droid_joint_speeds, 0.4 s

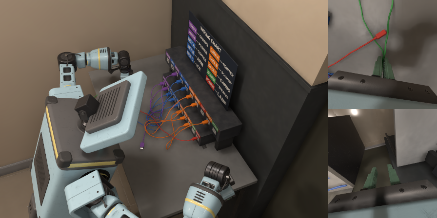R joints 132 66 -90 103 89 -87 38, 534 -384 234, 35 0 -94, 1 100 1, 30. L joints 105 88 -86 100 89 -84 -10, 404 550 58, 1 0 -100, 38 92 0, 5. Torso joints 428. Base. Camera 60 -848 1388, 26 62 -74, 92 -38 1

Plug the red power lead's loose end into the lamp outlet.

[0.00, 0.00, 0.00, 0.00, 0.00, 0.00, 0.00, 0.73, -0.06, 0.08, 0.05, -0.36, 0.04, 0.01, -0.54, 1.00, 0.000, 0.000, 0.000, 0.000]
